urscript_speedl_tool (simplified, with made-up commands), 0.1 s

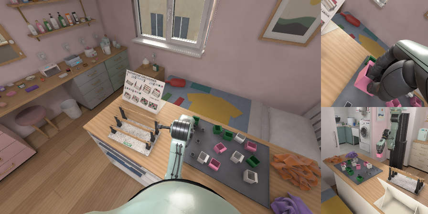R 121 624 399, 4 100 7, 42 -8 90, 0, tips 19 47 148, 31 64 150, 8 65 150, -14 51 68. Base. Camera 904, 0 73 69, 100 0 0

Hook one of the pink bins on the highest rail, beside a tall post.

speedl(in_tool([0.243, 0.013, 0.025, -0.01, 0.02, 0.06]), a=5)
rq_move(255)
set_thumb([0.000, 0.000, 0.000])
set_index([0.000, 0.000, 0.000])
set_middle([0.000, 0.000, 0.000])
set_ring([0.000, 0.000, 0.000])
set_base([0.000, 0.000, 0.00])
